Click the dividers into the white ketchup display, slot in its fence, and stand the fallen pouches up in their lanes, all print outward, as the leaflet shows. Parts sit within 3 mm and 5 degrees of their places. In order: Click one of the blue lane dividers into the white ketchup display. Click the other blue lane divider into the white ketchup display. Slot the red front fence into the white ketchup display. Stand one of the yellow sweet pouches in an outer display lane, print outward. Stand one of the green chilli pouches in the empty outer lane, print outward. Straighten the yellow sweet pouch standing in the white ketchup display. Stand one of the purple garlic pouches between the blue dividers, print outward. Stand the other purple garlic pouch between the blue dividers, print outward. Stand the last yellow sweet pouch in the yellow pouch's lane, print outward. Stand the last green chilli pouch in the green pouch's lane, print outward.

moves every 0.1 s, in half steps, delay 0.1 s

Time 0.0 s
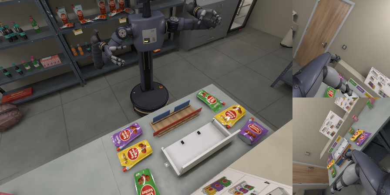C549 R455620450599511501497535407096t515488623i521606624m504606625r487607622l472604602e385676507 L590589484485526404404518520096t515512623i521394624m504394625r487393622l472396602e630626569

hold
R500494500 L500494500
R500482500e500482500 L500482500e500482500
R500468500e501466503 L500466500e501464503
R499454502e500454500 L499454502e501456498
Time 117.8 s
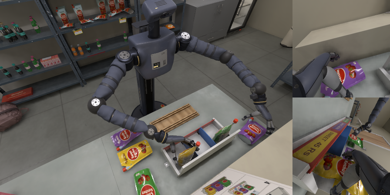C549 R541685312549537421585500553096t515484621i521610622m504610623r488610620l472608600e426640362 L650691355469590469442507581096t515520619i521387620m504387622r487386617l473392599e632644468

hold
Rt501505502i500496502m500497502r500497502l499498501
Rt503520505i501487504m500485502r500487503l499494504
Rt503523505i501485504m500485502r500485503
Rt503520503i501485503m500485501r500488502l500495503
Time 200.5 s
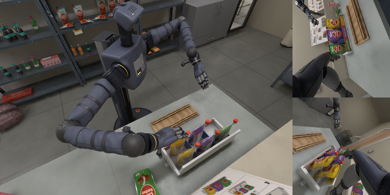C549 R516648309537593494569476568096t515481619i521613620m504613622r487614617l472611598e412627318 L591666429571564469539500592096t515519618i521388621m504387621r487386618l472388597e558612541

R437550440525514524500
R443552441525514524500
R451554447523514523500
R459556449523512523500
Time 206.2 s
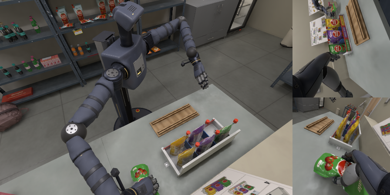C549 R485689282489598519591502542054t520512625i521583625m504580626r487593620l472599605e418625315 L591666429571564470539500592096t515519618i521388622m504387621r487386618l472388597e558611541

R494466506465490499500
R494468501464490500500
R495468497464490500500
R494468494464490500500
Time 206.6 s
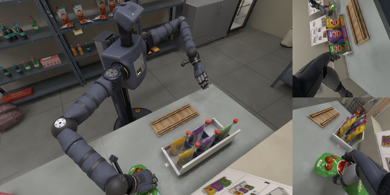C549 R484682282489599491588514546054t520513625i521583625m504580626r487593620l472599605e408623320 L591666429571564470539500592096t515519618i521388622m504387621r487386618l472388597e558611541

R494470491464492500500
R496472488464492500500
R501472484464492500500
R511472483465492499500
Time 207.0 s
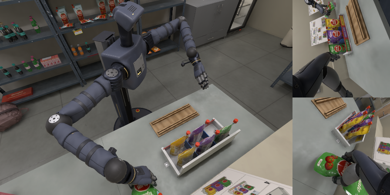C549 R483676279491593464585526546053t521513625i521583625m504580626r487593620l472599605e402621323 L591666429571564470539500592096t515519618i521388622m504387621r487386618l472388597e558611541

R524472482464490496500
R543466485466486494500
R566456491468484491500
R583446497473486490500
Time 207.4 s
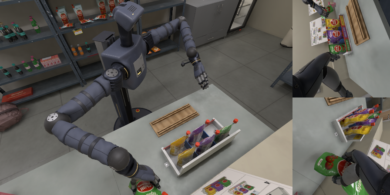C549 R488670274497580440582536545053t521513625i521583625m504580626r487593620l472599605e401621323 L591666429571564470539500592096t515519618i521388622m504387621r487386618l472388597e558611541

R587440502479488489500
R585436508482490488500
R581430512482494488500
R577428522485496490500
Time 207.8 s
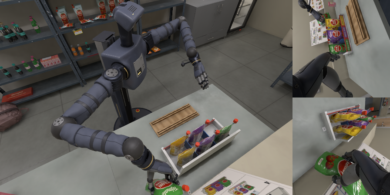C549 R507657273509568428581537546053t522513625i521583625m504580626r487593620l472599605e411622318 L591666429571564470539500592096t515519618i521388621m504387621r487386618l472388597e558611541

R576430533488496490500
R577436543490498489500
R575438549492500487500
R576442552494500487500e562492486 Le500502500
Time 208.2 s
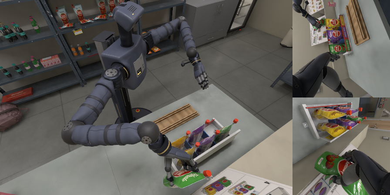C549 R524642279516560422583535544053t522513625i521583625m504580626r487593620l472599605e423623314 L591666429571564470539500592096t515519618i521388621m504387621r487386618l472388597e558611541

R574444555494500487500
R572450562496500488500
R571458570496500488500
R569464577496500488500
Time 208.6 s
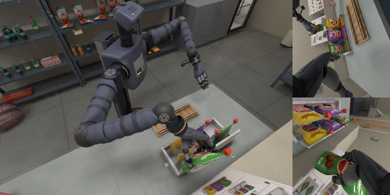C549 R541631291521556420586529543053t522513625i521583625m504580626r487593620l472599605e438621311 L591666429571564470539500592096t515519618i521388621m504387621r487386618l472388597e558612541

R567468580498500489500
R565476583500500488500
R564486585500500488500e576488509
R562494588499498490500e573488512
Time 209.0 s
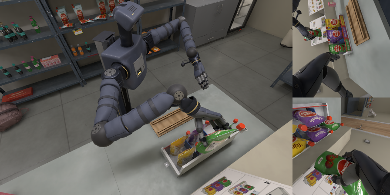C549 R556624308526553419588521542053t522513625i521583625m504580626r487593620l472599605e454620311 L591666429571564470539500592096t515519618i521388621m504387621r487386618l472388597e558612541

R559498589499498490500
R557504592499498490500
R554512593499496490500
R550520592499496490500
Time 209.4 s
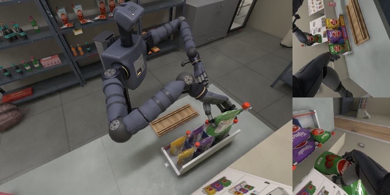C549 R569624327530551419589515543053t522513625i521583625m504580626r487592620l472599605e471619314 L591666429571564470539500592096t515519618i521388621m504387621r487386618l472388597e558612541

R545526592498496492500
R542532592498494492500e564510530
R540538593499494490500e560514532
R528550588499494490500e554524531
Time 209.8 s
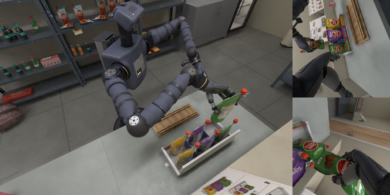C549 R580630347536548420588509546053t522513625i521583625m504580626r487592620l472599605e486621321 L591666429571564470539500592096t515519618i521388621m504387621r487386618l472388597e558611541

R515568579497494491500
R502580566497492491500
R493588555497492491500
R485590538494492491500
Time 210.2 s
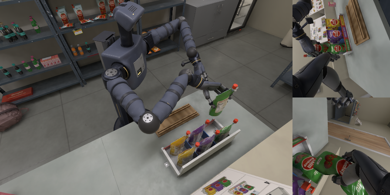C549 R584644364543544421587504550053t522513625i521583625m504580626r487592620l472599605e495629327 L591666430571564470539500592096t515519618i521387621m504387621r487386618l472388597e558612541

R479590522494492491500e487548498
R482572510496494495500
R486546503498496496500
R492522502
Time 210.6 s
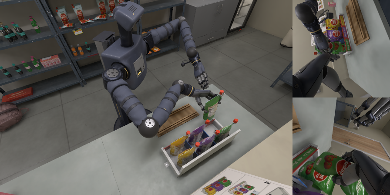C549 R581663370550538422584501554053t523513625i521583625m504580626r487592620l472599605e494639328 L591666429571564470539500592096t515519618i521387621m504387621r487386618l472388597e558612541

hold
hold
R500498500 Li500497498
hold
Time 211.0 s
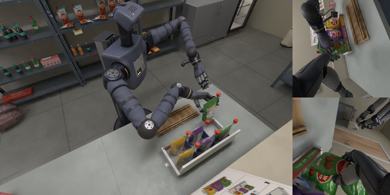C549 R580666370551538423584500555053t523513625i521583625m504580626r487592620l472599605e493642327 L591666429571564470539500592096t515519618i521387621m504387621r487386618l472388597e558612541

hold
hold
hold
hold
hold
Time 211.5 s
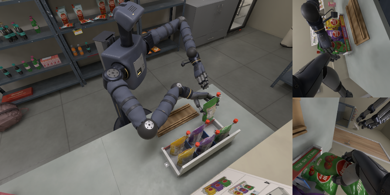C549 R581666370551538422584500555053t523513625i521583625m504580626r487592620l472599605e493642327 L591666429571564470539500592096t515519618i521388622m504387621r487386618l472388597e558612541

hold
hold
hold
hold
hold
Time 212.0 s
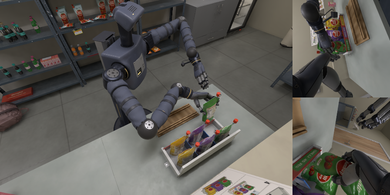C549 R581666370551538423584500555053t523513625i521583625m504580626r487592620l472599605e493642327 L591666429571564470539500592096t515519618i521388622m504387621r487386618l472388597e558612541

R497498501
hold
hold
hold
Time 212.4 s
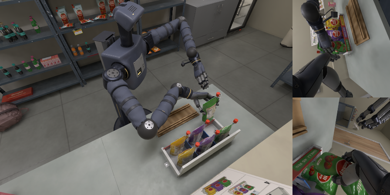C549 R580666370551538423584500555053t523513625i521583625m504580626r487592620l472599605e492642327 L591666429571564470539500592096t515519618i521388622m504387621r487386618l472388597e558612541

hold
hold
hold
hold
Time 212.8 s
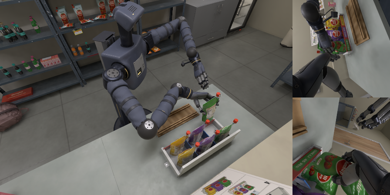C549 R580666370551538423584500555053t523513625i521583625m504580626r487592620l472599605e492642327 L591666429571564470539500592096t515519618i521388622m504387621r487386618l472388597e558612541

hold
hold
R505498492498500506500
R511498479497502515500
R516498468496504521500
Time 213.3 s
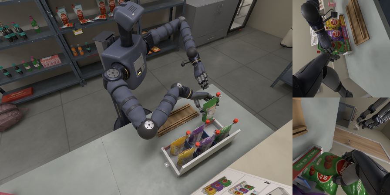C549 R581666369550538422584502555053t523513625i521583625m504580626r487592620l472599605e493641327 L591666429571564470539500592096t515519618i521388622m504387621r487386618l472388597e558612541

R521500461496502524500
R524510460499502516500
R522520459500502507500
R513526473501500503500
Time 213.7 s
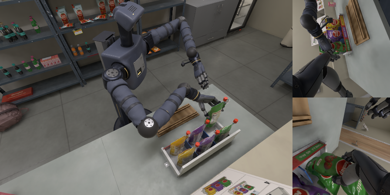C549 R585667361542543420584516553053t523513625i521583625m504580626r487592620l472599605e493637327 L591666429571564470539500592096t515519618i521388622m504387621r487386618l472388597e558612541

R504522486
R499514497
R500504500500500500500
hold
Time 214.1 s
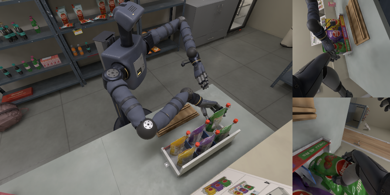C549 R587673357542544420583517553053t523513625i521583625m504580626r487592620l472599605e492639326 L591666429571564470539500592096t515519618i521388622m504387621r487386618l472388597e558612541

hold
hold
hold
hold
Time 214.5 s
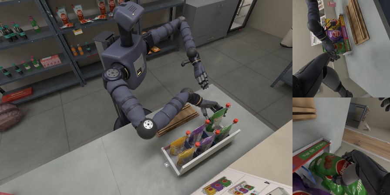C549 R587673357542544420583517553053t523513625i521583625m504580626r487592620l472599605e492639326 L591666429571564470539500592096t515519618i521388622m504387621r487386618l472388597e558612541

hold
hold
hold
hold
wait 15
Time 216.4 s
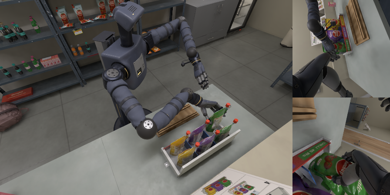C549 R587673357542544420583517553053t523513625i521583625m504580626r487592620l472599605e492639326 L591666429571564470539500592096t515519618i521388621m504387621r487386618l472388597e558612541

hold
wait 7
R499512502
R501528503
R501540503e501512503
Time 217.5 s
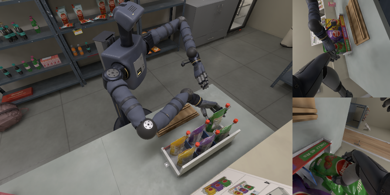C549 R587675357541544420583517553053t523513625i521583625m504580626r487592620l472599605e492640326 L591666429571564470539500592096t515519618i521388621m504387621r487386618l472388597e558612541

R501540503e503514507
R501534503
R499526504
R499518502
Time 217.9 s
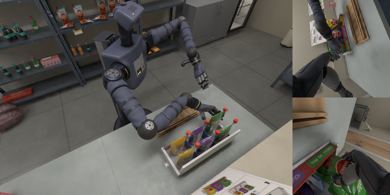C549 R588683358542544420583517553053t523513625i521583625m504580626r487592620l472599605e492643328 L591666429571564470539500592096t515519618i521387621m504387621r487386618l472388597e558611541

R499514502
R500506500
hold
hold
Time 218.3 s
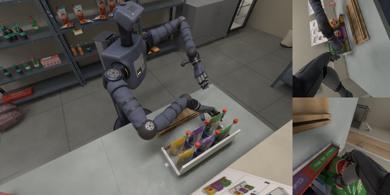C549 R588686358542544420583517553053t522513625i521583625m504580626r487592620l472599605e492645328 L591666429571564470539500592096t515519618i521387621m504387621r487386618l472388597e558611541

hold
Rt494481499i500510500m500513500r500508500l500503499
Rt494479499i499506501m500515501r501506500
Rt494480498i499505500m500515500r501505501
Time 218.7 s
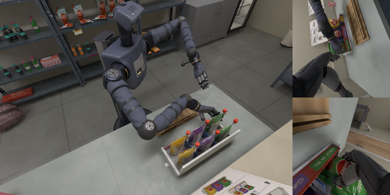C549 R588686358542544420583517553068t520504625i521589626m504586626r487596621l472600605e492645328 L591666429571564470539500592096t515519618i521387621m504387621r487386618l472388597e558611541

Rt496484496i500503500m500515499r500504501
Ri500504500
Rr500503500
Ri500503500
